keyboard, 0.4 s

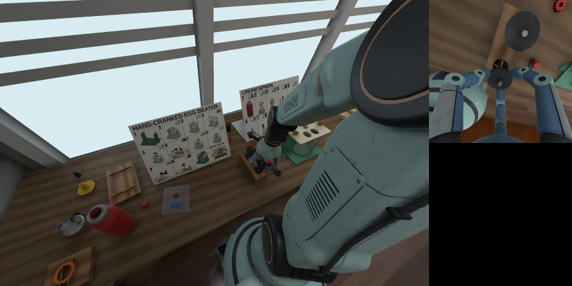R 207 536 334, 0 100 0, 97 0 25, 40, tips 0 -29 146, 23 14 146, -24 14 146. Base. Head -25 50. Camera 666, 0 76 64, 100 0 0

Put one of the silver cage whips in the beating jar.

> d1 r66 w2 x15
